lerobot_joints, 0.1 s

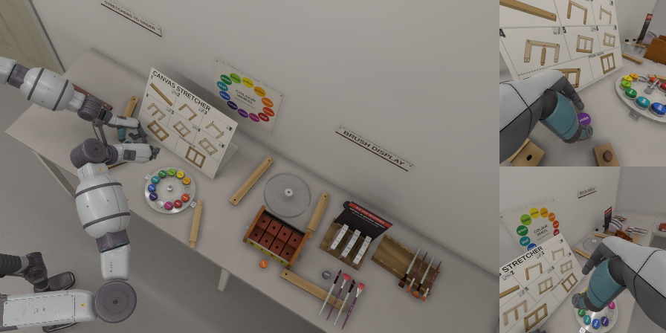R joints 90 21 -76 110 35 -94 127, 706 133 343, 31 48 -82, 82 -57 -2, 30, tips 21 23 153, 21 93 155, 9 54 93. L joints 81 67 -103 96 76 -10 52, 686 321 31, 5 -59 -81, -100 -8 0, 23, tips 21 -28 154, 22 -88 155, 9 -54 93. Torso joints 546. Base. Camera 652 -585 1682, 25 35 -90, 91 -40 10
{"right_j1.pos": 90.1, "right_j2.pos": 21.1, "right_j3.pos": -76.2, "right_j4.pos": 110.2, "right_j5.pos": 34.7, "right_j6.pos": -93.8, "right_j7.pos": 126.7, "right_grip.pos": 26, "right_thumb_x.pos": 21.2, "right_thumb_y.pos": 23.1, "right_thumb_z.pos": 153.5, "right_index_x.pos": 21.4, "right_index_y.pos": 93.4, "right_index_z.pos": 155.0, "right_middle_x.pos": 8.8, "right_middle_y.pos": 54.5, "right_middle_z.pos": 92.9, "left_j1.pos": 81.4, "left_j2.pos": 67.2, "left_j3.pos": -102.5, "left_j4.pos": 96.5, "left_j5.pos": 75.6, "left_j6.pos": -10.2, "left_j7.pos": 52.3, "left_grip.pos": 20, "left_thumb_x.pos": 21.4, "left_thumb_y.pos": -27.7, "left_thumb_z.pos": 153.7, "left_index_x.pos": 22.1, "left_index_y.pos": -88.4, "left_index_z.pos": 154.8, "left_middle_x.pos": 9.0, "left_middle_y.pos": -54.4, "left_middle_z.pos": 92.9, "t1.pos": 546.3, "forward.pos": 0.0, "left.pos": 0.0, "turn_left.pos": 0.0}

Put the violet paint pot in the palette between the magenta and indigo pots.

{"right_j1.pos": 90.1, "right_j2.pos": 21.1, "right_j3.pos": -76.2, "right_j4.pos": 110.3, "right_j5.pos": 34.7, "right_j6.pos": -93.9, "right_j7.pos": 126.7, "right_grip.pos": 26, "right_thumb_x.pos": 21.4, "right_thumb_y.pos": 22.8, "right_thumb_z.pos": 153.5, "right_index_x.pos": 21.3, "right_index_y.pos": 92.7, "right_index_z.pos": 154.6, "right_middle_x.pos": 8.0, "right_middle_y.pos": 53.8, "right_middle_z.pos": 92.6, "left_j1.pos": 80.8, "left_j2.pos": 66.7, "left_j3.pos": -102.5, "left_j4.pos": 95.8, "left_j5.pos": 75.4, "left_j6.pos": -9.6, "left_j7.pos": 52.3, "left_grip.pos": 14, "left_thumb_x.pos": 21.3, "left_thumb_y.pos": -32.0, "left_thumb_z.pos": 153.7, "left_index_x.pos": 23.1, "left_index_y.pos": -83.4, "left_index_z.pos": 154.8, "left_middle_x.pos": 8.9, "left_middle_y.pos": -54.4, "left_middle_z.pos": 93.1, "t1.pos": 546.3, "forward.pos": 0.1, "left.pos": -0.1, "turn_left.pos": 0.0}
